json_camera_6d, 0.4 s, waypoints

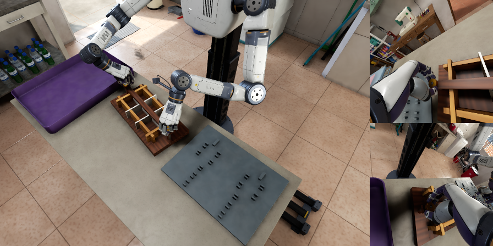R -297 -200 1142, 1 59 80, 100 -5 3, 20, tips 16 29 124, 23 63 124, 6 65 125, -10 40 63, -21 39 57. L -72 22 975, 1 59 81, 42 -73 54, 20, tips 16 -31 123, 23 -65 124, 6 -66 125, -10 -40 64, -21 -39 58. Base. Camera 905, -1 -60 -80
{"right": {"position": [-0.297, -0.200, 1.142], "rotation": [-0.056, -0.803, 0.593, 0.998, -0.051, 0.025], "gripper": 0.020, "thumb": [0.016, 0.029, 0.124], "index": [0.023, 0.063, 0.124], "middle": [0.006, 0.065, 0.125], "ring": [-0.010, 0.040, 0.063], "little": [-0.021, 0.039, 0.057]}, "left": {"position": [-0.072, 0.022, 0.975], "rotation": [-0.908, -0.334, 0.251, 0.418, -0.733, 0.537], "gripper": 0.020, "thumb": [0.016, -0.031, 0.123], "index": [0.023, -0.065, 0.124], "middle": [0.006, -0.066, 0.125], "ring": [-0.010, -0.040, 0.064], "little": [-0.021, -0.039, 0.058]}, "base": [0.000, 0.000, 0.000]}

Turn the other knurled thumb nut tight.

{"right": {"position": [-0.296, -0.199, 1.141], "rotation": [0.694, -0.582, 0.424, 0.720, 0.553, -0.419], "gripper": 0.004, "thumb": [0.016, 0.047, 0.119], "index": [0.023, 0.057, 0.123], "middle": [0.006, 0.056, 0.122], "ring": [-0.010, 0.040, 0.059], "little": [-0.021, 0.039, 0.053]}, "left": {"position": [-0.071, 0.022, 0.976], "rotation": [-0.314, -0.763, 0.564, 0.949, -0.256, 0.183], "gripper": 0.004, "thumb": [0.016, -0.052, 0.115], "index": [0.022, -0.055, 0.121], "middle": [0.005, -0.054, 0.121], "ring": [-0.010, -0.040, 0.059], "little": [-0.020, -0.040, 0.055]}, "base": [0.000, 0.000, 0.000]}
